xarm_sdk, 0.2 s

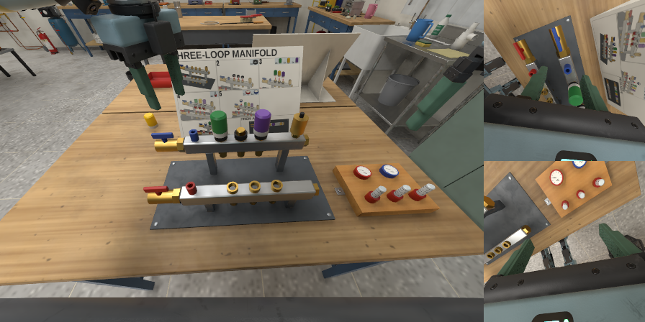R 402 -328 260, 0 1 -100, -29 -96 -1, 110. L 518 148 253, 0 0 -100, 88 -48 0, 56. Base. Head 0 49. Camera 209 0 407, 66 0 -75, 0 -100 0
right.set_servo_cartesian([402.5, -327.6, 260.0, -179.4, -0.1, -17.0])
right.set_gripper_position(850)
left.set_servo_cartesian([518.0, 148.5, 252.9, -179.8, 0.1, 61.4])
left.set_gripper_position(432)
base.move(0.0, 0.0, 0.0)
head.move(0.0, 48.7)

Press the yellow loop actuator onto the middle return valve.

right.set_servo_cartesian([402.3, -328.0, 259.9, -179.4, -0.1, -17.0])
left.set_servo_cartesian([500.0, 196.4, 255.9, -179.5, -0.3, 54.4])
base.move(0.0, -0.1, 0.0)
